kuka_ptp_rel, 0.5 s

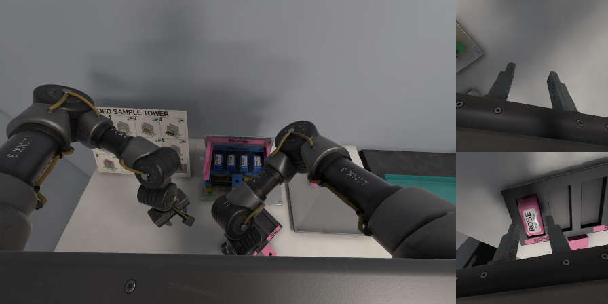R joints 64 -10 -126 115 -73 -36 -6, 209 -33 50, 0 0 -100, 68 -73 0, 40. L joints 76 21 -121 130 -70 -33 61, 299 180 113, 0 0 -100, -69 73 0, 51. Torso joints 938. Base. Head 1 56. Camera 121 2 772, 56 1 -83, 2 -100 0

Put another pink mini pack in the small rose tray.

R: PTP_REL {A1 11.93, A2 12.11, A3 0.53, A4 12.19, A5 3.31, A6 3.96, A7 21.39}
R: GRIP(43.7)
L: PTP_REL {A1 0.01, A2 -0.09, A3 -0.01, A4 0.08, A5 -0.08, A6 -0.02, A7 0.19}
